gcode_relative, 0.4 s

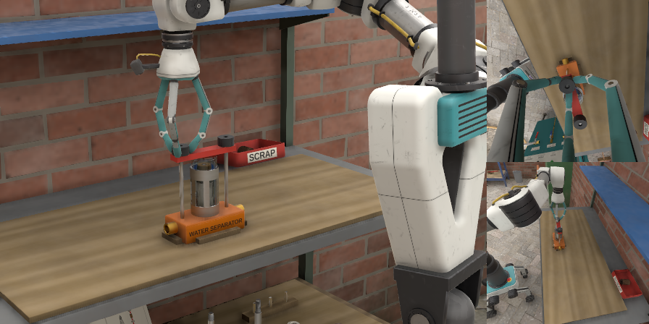R 603 -50 201, 0 0 -100, 50 -87 0, 27, tips 0 -21 199, 17 8 199, -15 12 199. Base. Camera -491 1066 637, 61 -74 -29, -77 -64 -1

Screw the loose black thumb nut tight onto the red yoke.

G91 G1 X-0.5 Y-0.2 Z0.2 A0.0 B0.0 C0.0 S37.8
M100 (thumb) 0.0 -22.9 5.3
M100 (index) 27.1 9.4 7.5
M100 (middle) -19.5 27.1 8.2
